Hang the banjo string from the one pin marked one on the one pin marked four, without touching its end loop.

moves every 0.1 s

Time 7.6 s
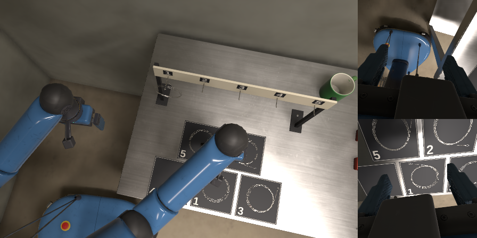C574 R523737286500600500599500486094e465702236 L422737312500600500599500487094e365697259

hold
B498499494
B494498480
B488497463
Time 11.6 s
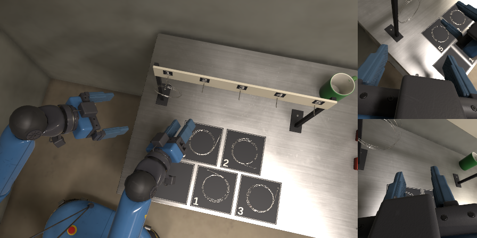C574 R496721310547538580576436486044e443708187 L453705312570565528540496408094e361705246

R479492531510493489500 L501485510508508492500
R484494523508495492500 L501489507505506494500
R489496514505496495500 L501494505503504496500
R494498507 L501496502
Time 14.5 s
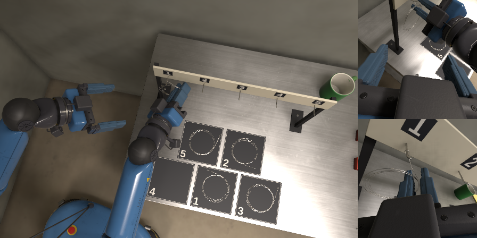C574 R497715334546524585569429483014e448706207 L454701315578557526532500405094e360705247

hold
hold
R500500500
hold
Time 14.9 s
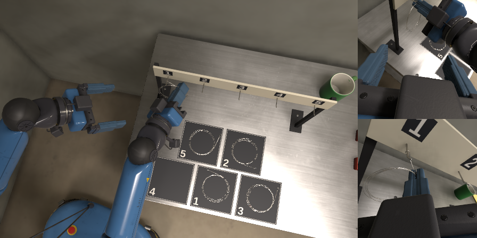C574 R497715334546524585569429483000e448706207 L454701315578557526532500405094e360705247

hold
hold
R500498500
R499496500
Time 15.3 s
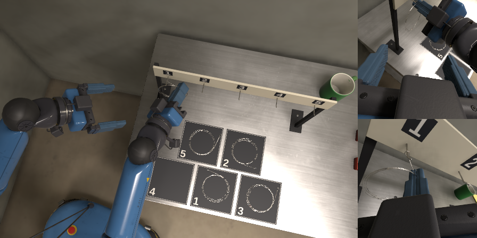C574 R497715334546524585569429483000e448706207 L454701315578557526532500405094e360705247

hold
hold
hold
hold
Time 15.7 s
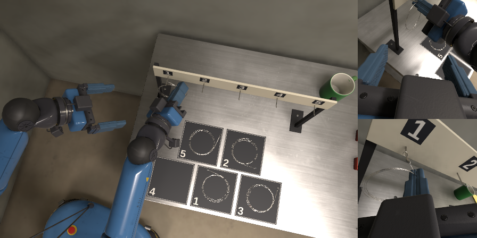C574 R497714334546524585569429483000e448706207 L453701315578557526532500405094e360705247

R500500499
R500500496
R500499494
R499497493
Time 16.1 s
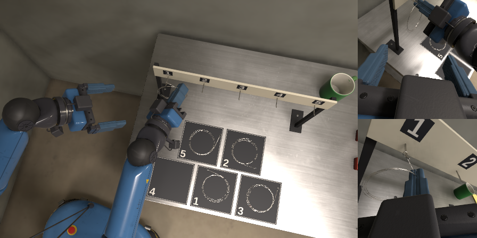C574 R497714332546524585569429483000e448706206 L454701315578557526532500405094e360705247

R498496491
R498497489
R500498488 L500500500
R508498486 L503500499
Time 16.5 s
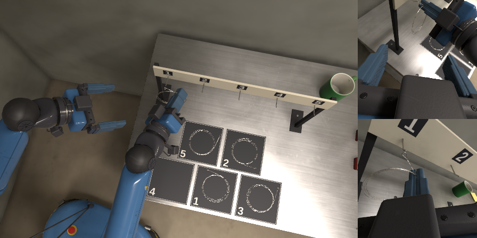C574 R496713328546524585569429483000e447707201 L454701315578557526532500405094e360705247

R519499483 L509500498
R533500484 L524500495
R544500487 L538500492
R550501489 L544500491
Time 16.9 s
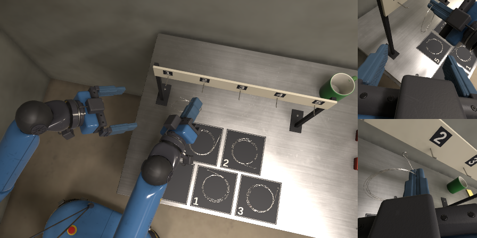C574 R509713321546524585569429483000e448707199 L463701312578557526532500405094e365703249

R551501490 L545500492
R551500490 L545500491
R550500489 L544500491
R549499489 L543499491
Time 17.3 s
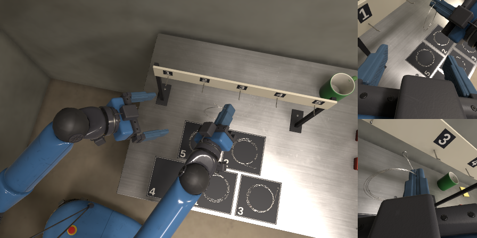C574 R532713316546524586569429483000e455706203 L483701308577558526532500405094e377699251

R549499489 L543499491
R550500489 L544500491
R550501490 L544500491
R548500491 L544500491
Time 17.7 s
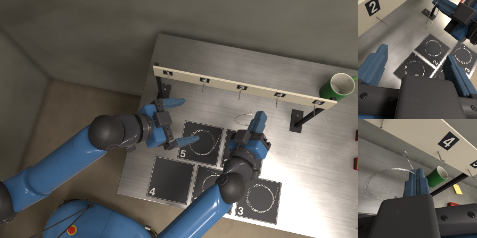C574 R554713311546524586569429483000e466702208 L503701304577557526532500405094e389692253

R544500494 L544500491
R532500500 L542499491
R521499504 L538499492
R510499506 L528499495
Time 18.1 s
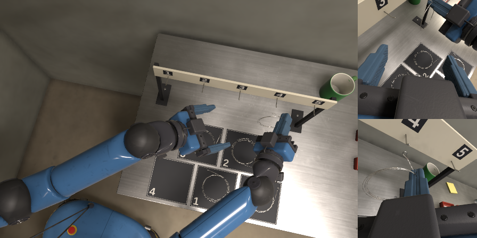C574 R569713310546524586569429483000e477697213 L521702299577558526532500405094e403681254

R503499505 L517499497
L507499499
hold
hold
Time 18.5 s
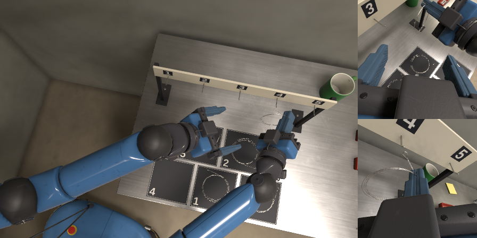C574 R570713311546524585569429483000e478697214 L526702298577557526532500405094e407678254

R499500500
hold
L500500500
hold
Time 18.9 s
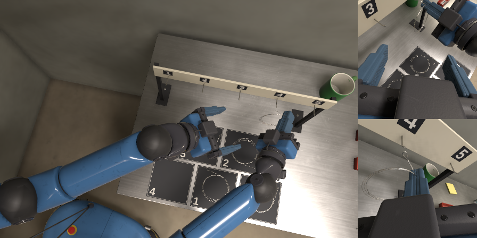C574 R570713311546524585569429483000e478697214 L526701298578557526532500405094e407678254

hold
hold
hold
hold
hold
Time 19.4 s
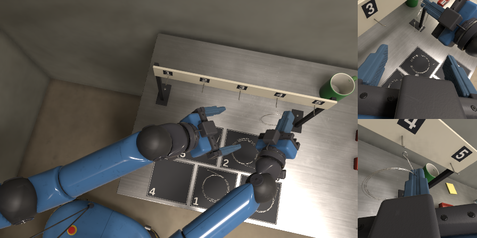C574 R570713311546524585569429483000e478697214 L526702298578557526532500405094e407678254

hold
hold
hold
hold
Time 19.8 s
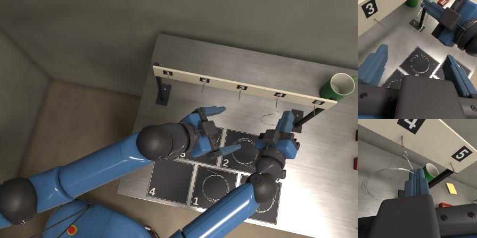C574 R570713311546524585569429483000e478697214 L526702298578557526532500405094e407678254

hold
hold
hold
hold
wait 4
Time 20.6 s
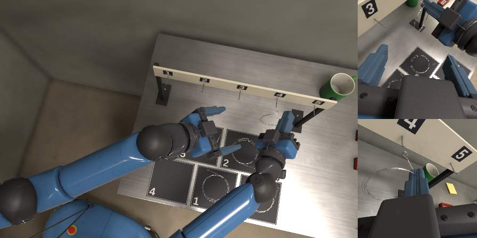C574 R570713311546524585569429483000e478697214 L526702298578557526532500405094e407678254

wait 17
R500499501
R500499502
R500499503
R500499504
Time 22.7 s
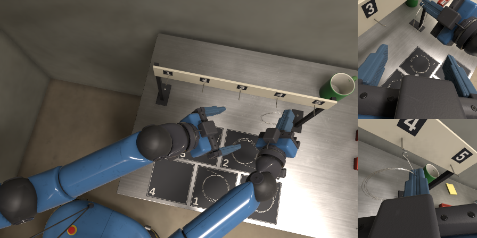C574 R570713312546524585569429483000e479696214 L526702298578557526532500405094e407678254

R500499504
R500500504
R501501505
R501501506
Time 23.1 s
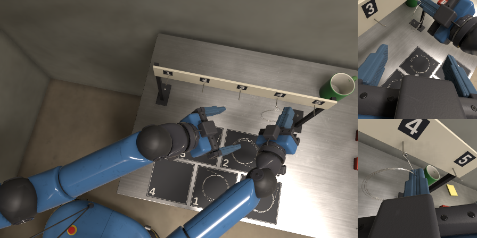C574 R570713315546524585569429483000e479695216 L526702298578557526532500405094e407678254

R501502506
R501503506
R500501505
R500500505
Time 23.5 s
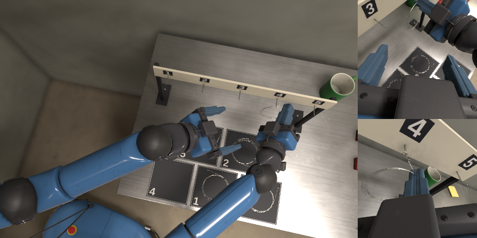C574 R570714317546524585569429483000e481694217 L526702298578557526532500405094e407678254

hold
hold
hold
hold
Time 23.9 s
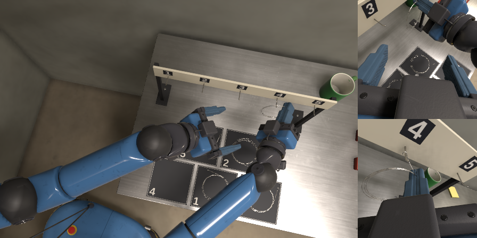C574 R571714318546524585569429483000e481694218 L526702298578557526532500405094e407678254

hold
R500499499
hold
hold
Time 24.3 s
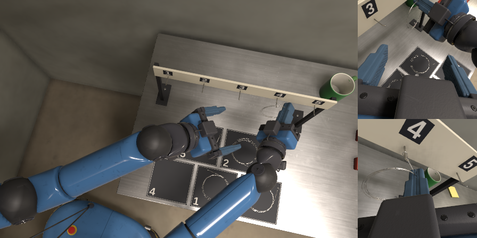C574 R571714317546524585569429483000e481694218 L526702298578557526532500405094e407678254

hold
hold
hold
R499501500
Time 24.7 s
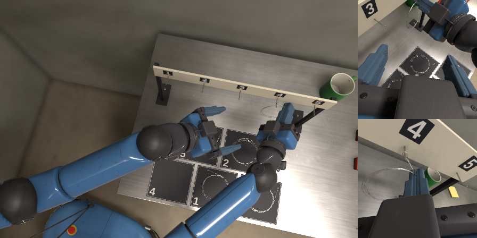C574 R571714317546524585569429483000e481694218 L526702298578557526532500405094e407678254

R498502500500500500520
hold
hold
R500500500
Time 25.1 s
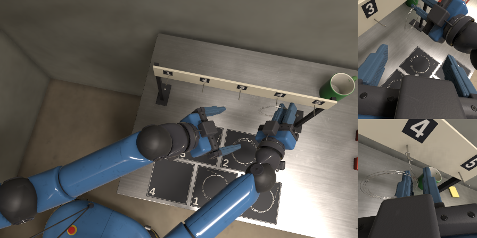C574 R570715317546524585569429483020e481694218 L526702298578557526532500405094e407678254

R500500500500500500504
R499501500
R497502500500500500511
R495504501
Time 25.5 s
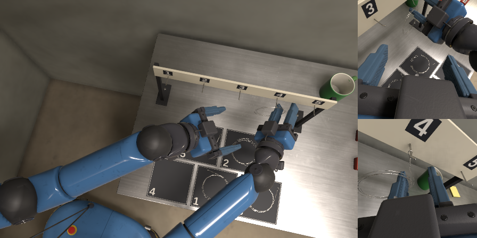C574 R569716318546524585569429483035e480694218 L526702298578557526532500405094e407678254

R493506501500500500511
R492507501
R493507501
R495504499
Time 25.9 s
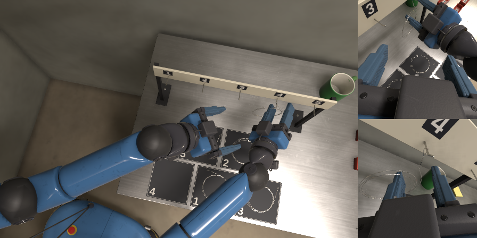C574 R566719318546525585569429483046e479695217 L526702298578557526532500405094e407678254

R497501496
R498499490
R497500484
R495500478
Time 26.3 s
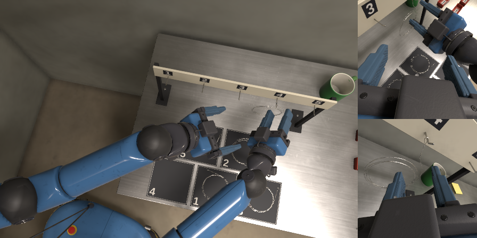C574 R565719313546525585569429483046e476697214 L526702299578557526532500405094e407678254

R494499474
R493499469
R493499466
R494500473
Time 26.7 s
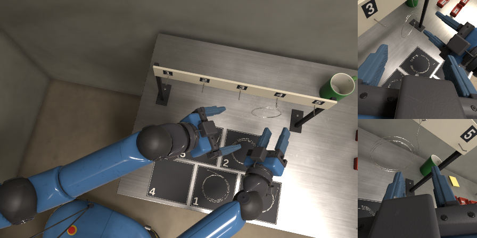C574 R562719299546525585569429483046e469702206 L526702298578557526532500405094e407678254

R496500483
R498499493
hold
hold
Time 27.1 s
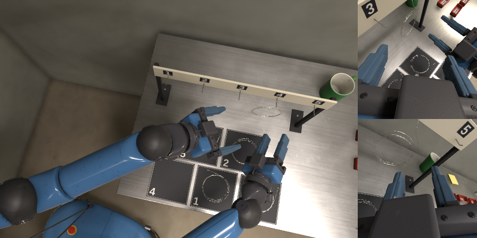C574 R561719297546525585569429483046e467703203 L526702298578557526532500405094e407678254

hold
R500500500
hold
hold
hold
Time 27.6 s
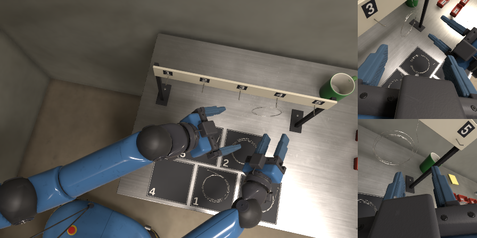C574 R561719297546524585569430483046e467703203 L526701298578557526532500405094e407678254

hold
hold
hold
hold
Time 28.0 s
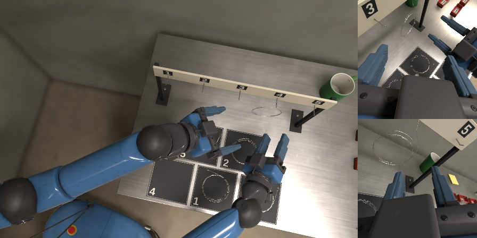C574 R561719297546524585569429483046e467703203 L526702298578557526532500405094e407678254

hold
hold
hold
hold
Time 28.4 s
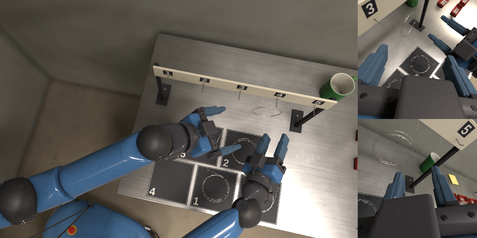C574 R561719297546524585569429483046e467703203 L526702298578557526532500405094e407678254

done
